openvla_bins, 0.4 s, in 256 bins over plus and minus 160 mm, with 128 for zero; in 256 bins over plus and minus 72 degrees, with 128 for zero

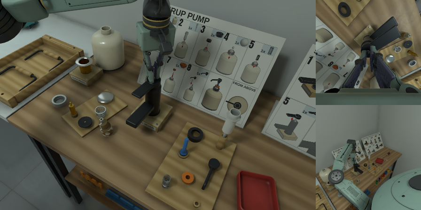R -13 -91 640, -6 68 73, -94 21 -26, 8. Camera 589, 5 -68 -73

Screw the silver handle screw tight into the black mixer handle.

132 129 128 123 189 194 0
